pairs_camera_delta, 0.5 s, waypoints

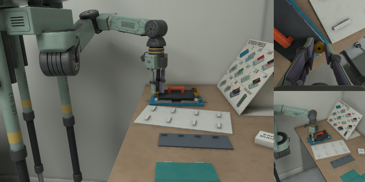R 83 -9 939, 3 96 29, -75 21 -62, 23. Base. Camera 339, -4 -96 -29

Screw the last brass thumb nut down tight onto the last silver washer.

position x=+0 y=+4 z=+1 rotation rx=+0.1 ry=+0.2 rz=+0.1 grip=-8 | base forward=+0 left=+0 turn_left=+0.0
